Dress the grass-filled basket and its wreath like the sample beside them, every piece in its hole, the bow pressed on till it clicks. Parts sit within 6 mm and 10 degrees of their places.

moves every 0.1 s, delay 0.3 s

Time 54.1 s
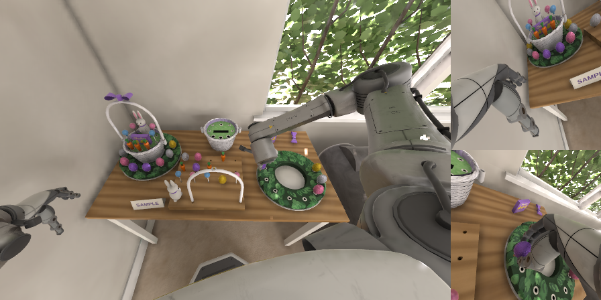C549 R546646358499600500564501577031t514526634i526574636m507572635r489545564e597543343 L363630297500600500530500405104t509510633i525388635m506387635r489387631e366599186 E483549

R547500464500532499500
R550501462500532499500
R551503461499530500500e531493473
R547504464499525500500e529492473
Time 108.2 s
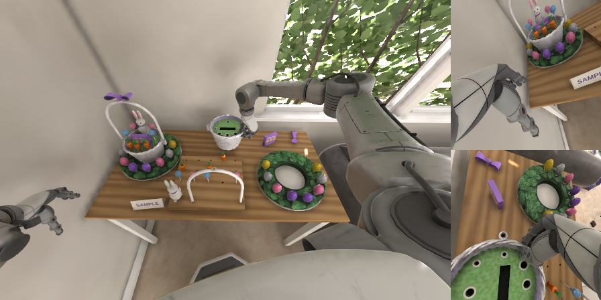C549 R523633401458587527573550453004t517539634i524559635m506559635r489546560e585550348 L363630296500600500530500405104t509510633i525388635m506387635r489387631e366599185 E483549

R535482474500501500500t501524490e534482479
R535482473t501524490e533482477
R536484473499501501500t500523490e532484475
R536483473t500523490
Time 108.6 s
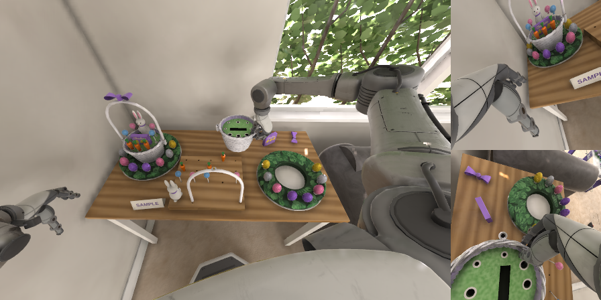C549 R537626391458587527573550453004t517539634i524559635m506559635r489547560e601542340 L363630296500600500530500405104t509510633i525388635m506387635r489387631e366599185 E483549

R536485473t500523491
R536486473500501500500t500524491m500490495
R536487472t500524491
R536488472t500524491
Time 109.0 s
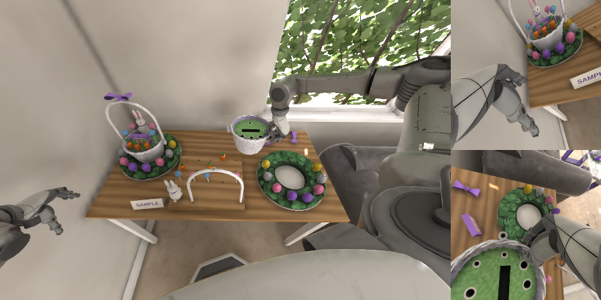C549 R551619381459587528572550452004t517539634i524559635m506559635r489547560e615534330 L363630296500600500530500405104t509510633i525388635m506387635r489387631e366599186 E483549

R536490472500501501500t500524490
R537492472t500524490
R537494472t499523490
R537496472t499523490
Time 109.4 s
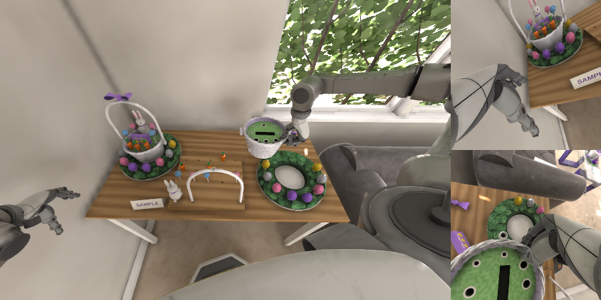C549 R566614370460587528572549451004t517539634i524559635m506559635r489547560e627528316 L363630297500600500530500405104t509510633i525388635m506387635r489387631e366599186 E483549

R537500472t499523491
R536504472500501500500t499523491
R535510473t499523491
R533517475t499524491
